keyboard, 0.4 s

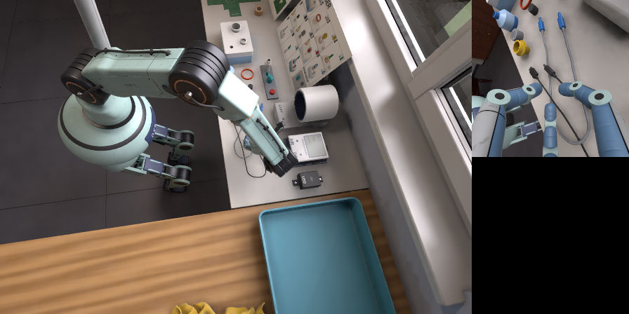R 90 844 395, -27 69 67, 28 73 -63, 27, tips 0 -22 147, 19 11 146, -19 11 146. Base. Camera 913, 3 94 33, 100 -3 0

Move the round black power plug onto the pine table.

> a6 f22 w22 e1 j1
